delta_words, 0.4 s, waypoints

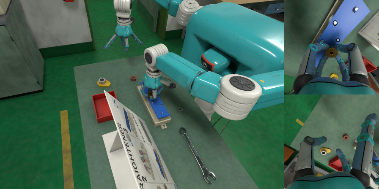R -68 481 755, -1 100 1, 34 1 -94, 38, tips 0 -26 123, 92 0 112, 0 26 123, -96 0 109. L 68 557 496, 0 100 0, 21 0 -98, 24, tips 0 19 122, 19 0 122, 0 -19 122, -19 0 122. Base. Camera 640, 4 75 66, 100 -5 0

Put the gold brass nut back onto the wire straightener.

R right 0 close 1t500500500i504500496m500500500r501500500 L down 5 close 15t500482490i471500482m500529481r530500481 B500500500
